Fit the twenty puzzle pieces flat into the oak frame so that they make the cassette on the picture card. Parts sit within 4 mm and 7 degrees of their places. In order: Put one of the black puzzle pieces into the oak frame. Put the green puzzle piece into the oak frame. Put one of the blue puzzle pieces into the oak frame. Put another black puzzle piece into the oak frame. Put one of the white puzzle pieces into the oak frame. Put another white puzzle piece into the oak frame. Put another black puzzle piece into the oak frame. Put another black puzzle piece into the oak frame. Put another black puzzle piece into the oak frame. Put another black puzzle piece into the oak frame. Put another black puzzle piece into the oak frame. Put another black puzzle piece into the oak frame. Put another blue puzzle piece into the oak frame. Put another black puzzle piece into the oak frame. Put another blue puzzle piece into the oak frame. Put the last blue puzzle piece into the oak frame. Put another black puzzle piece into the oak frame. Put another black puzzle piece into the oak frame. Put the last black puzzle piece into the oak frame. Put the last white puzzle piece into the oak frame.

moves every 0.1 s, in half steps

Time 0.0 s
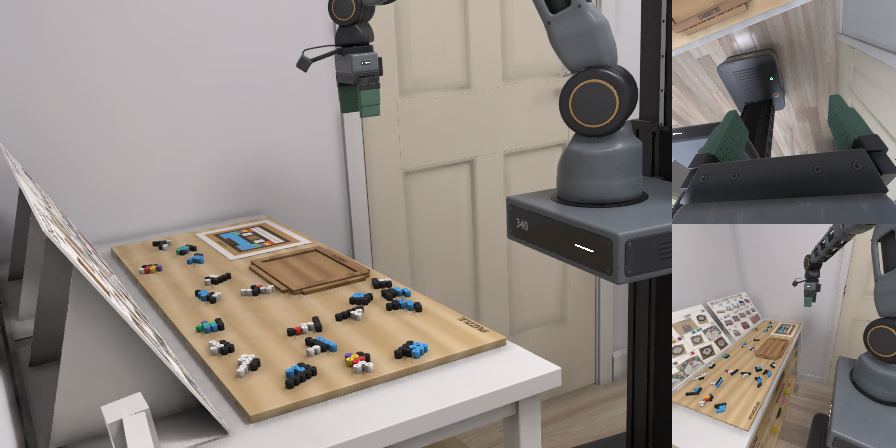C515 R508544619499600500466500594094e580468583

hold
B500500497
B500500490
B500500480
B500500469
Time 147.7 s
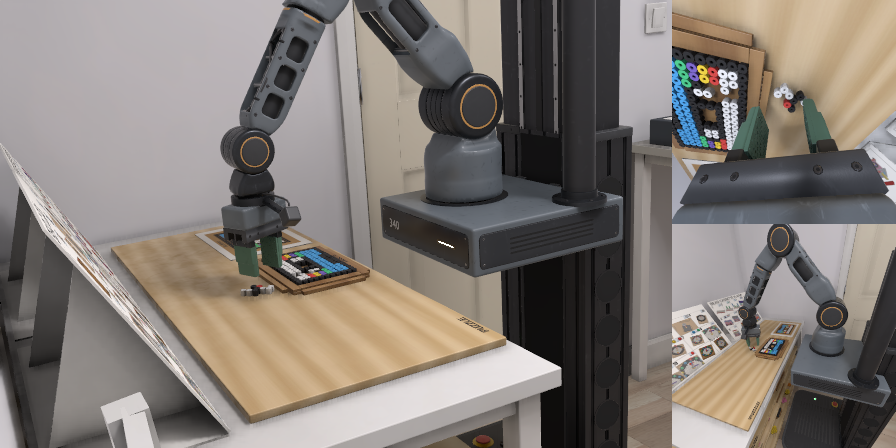C515 R462596547500600500436500424043e508479570

R490510487500434500500
R494518491500454500500
R496520496500472500500
R499512499
hold
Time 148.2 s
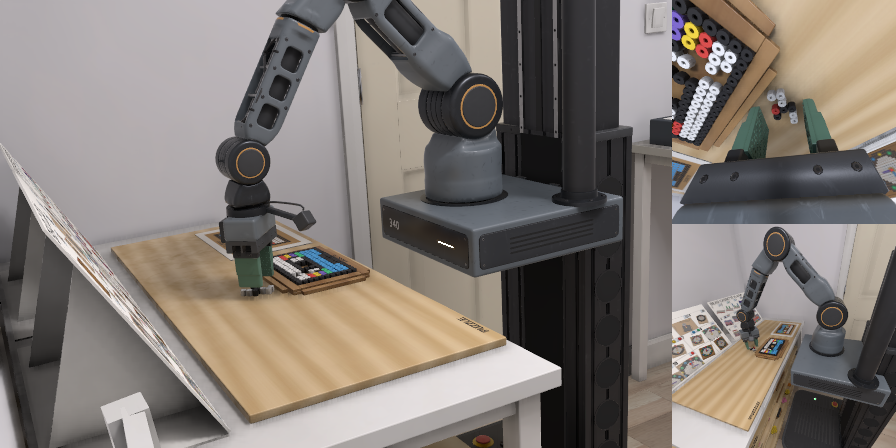C515 R460599545500600500475500403043e505482568

hold
R500500500
hold
hold
R500514500
R500524500499500501481
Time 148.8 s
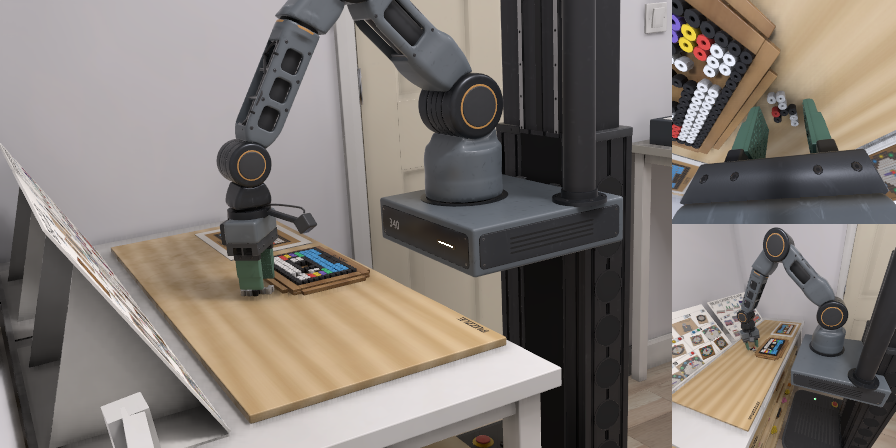C515 R460600545500600500475500403043e505482567

R500520500
hold
hold
hold
hold
R500498500500500500494
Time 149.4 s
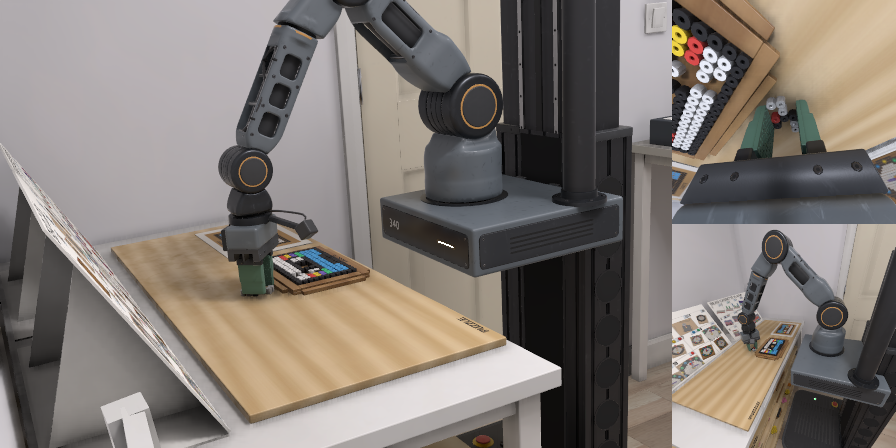C515 R460603545499600499475499403029e504484567

R500484500
R500470500500502500500
R503468503500512500500
R507476504501528499500
R516484510501554499500
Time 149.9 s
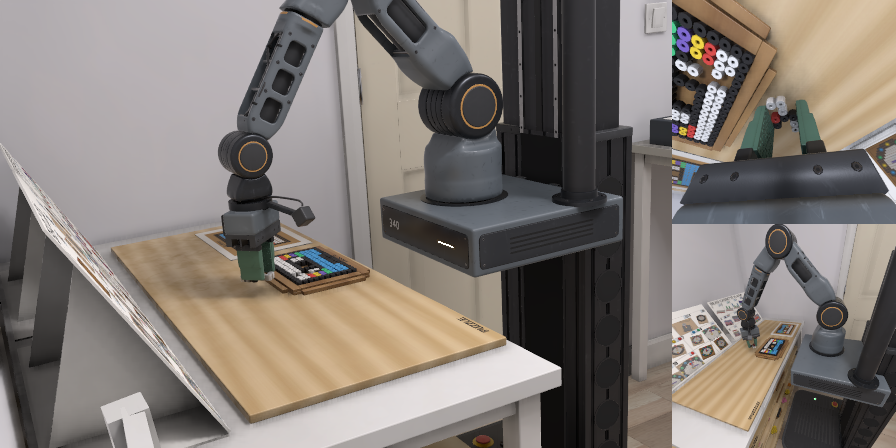C515 R461597545499600500466499406029e507480569

R520490514500576500500
R523494517500588500500
R525498517499590499500
R524500516500590500500
R524500516500592500500
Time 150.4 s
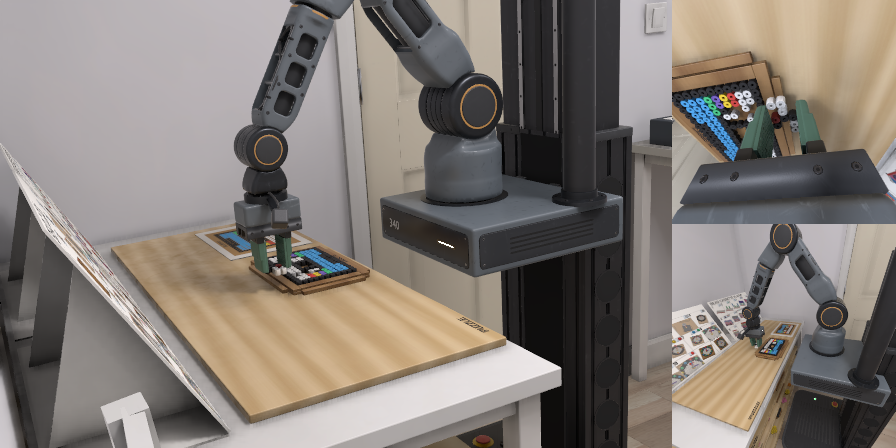C515 R467596549499600499411499455029e511477571

R524500516500592500500
R525500517500592500500
R524500516500590500500
R524500516500592500500
R524498516500592500500
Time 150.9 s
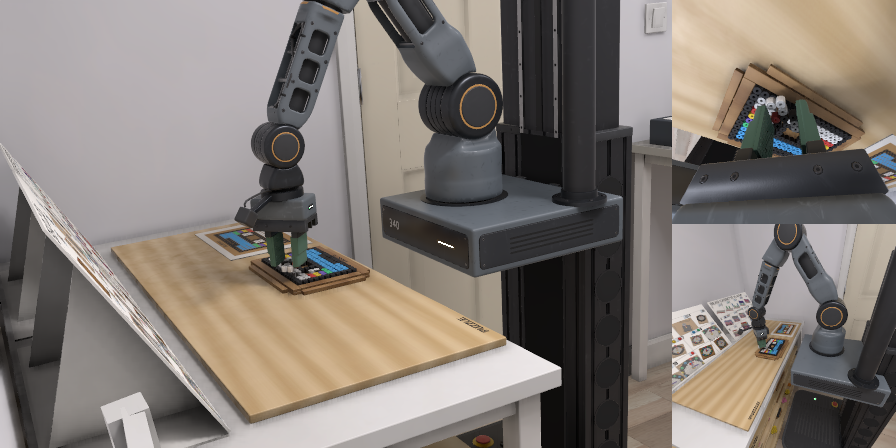C515 R474596554499600500410499543029e514474573

R524500516499590499500
R521502516499582499500
R520506514501574499500
R514512509501554499500
R508514506500534500500
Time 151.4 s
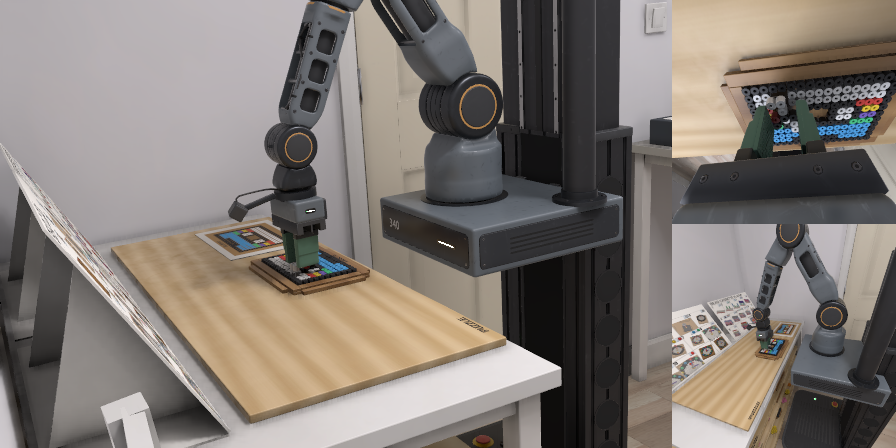C515 R478597557500600500452500588029e516473574

R504510504500516500500
R501504501
hold
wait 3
R500502500
R500506500
